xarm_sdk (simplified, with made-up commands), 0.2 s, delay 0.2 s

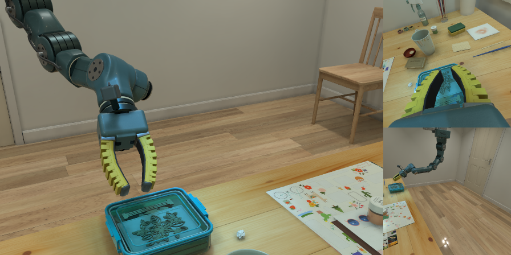R 542 300 118, 79 23 -57, 30 -95 4, 21. Base. Camera 1062 352 448, -91 6 -40, 7 100 0
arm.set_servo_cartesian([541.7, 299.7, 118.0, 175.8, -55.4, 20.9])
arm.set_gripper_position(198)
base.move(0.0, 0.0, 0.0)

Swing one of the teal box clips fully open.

arm.set_servo_cartesian([541.9, 299.7, 80.6, 175.8, -55.4, 20.9])
arm.set_gripper_position(188)
base.move(-0.1, 0.1, 0.0)
